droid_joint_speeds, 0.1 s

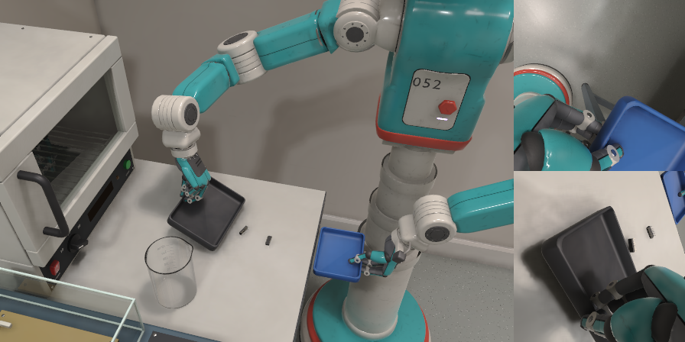R joints -1 65 11 83 78 -83 -100, 273 -407 54, 15 -45 -88, 12 89 -43, 0, tips 6 28 82, 12 36 83, 0 36 82, -6 28 37, -14 27 33. L joints 69 16 -110 86 -117 30 -13, 303 -91 -15, 1 -94 -34, -13 -34 93, 0, tips 11 -25 81, 14 -34 83, 3 -34 82, -8 -33 80, -18 -33 71. Torso joints 356. Camera 845 -122 671, -72 -19 -67, -25 97 -1

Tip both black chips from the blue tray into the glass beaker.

[0.13, -0.21, 0.09, -0.68, 0.41, -0.08, -0.49, 1.00, 0.000, 0.000, 0.000, 0.000, 0.000, 0.000, 0.000, 0.000, 0.000, 0.000, 0.000, 0.000, 0.000, 0.000, 0.000, 0.00, 0.00, 0.00, 0.00, 0.00, 0.00, 0.00, 1.00, 0.000, 0.000, 0.000, 0.000, 0.000, 0.000, 0.000, 0.000, 0.000, 0.000, 0.000, 0.000, 0.000, 0.000, 0.000, 0.000]
